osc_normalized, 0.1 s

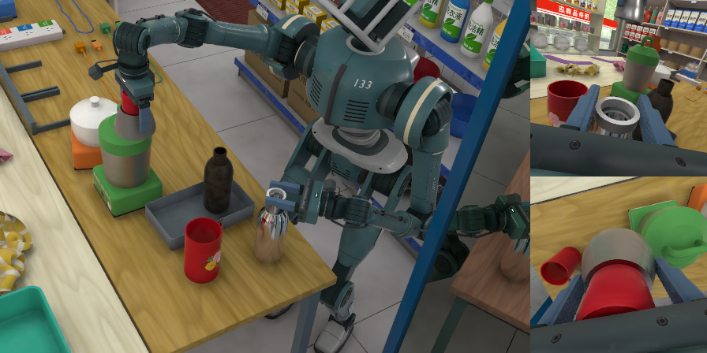R 581 -281 371, 0 0 -100, -33 -95 0, 88. L 432 35 224, 45 -89 0, -89 -45 0, 48. Base. Camera 1464 684 1384, -62 -41 -67, -62 78 10

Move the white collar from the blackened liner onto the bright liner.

[0.000, 0.000, 0.000, 0.000, 0.000, 0.000, -0.35, 0.000, 0.000, -0.013, 0.000, 0.000, 0.000, 0.18, 0.000, 0.000, 0.000]
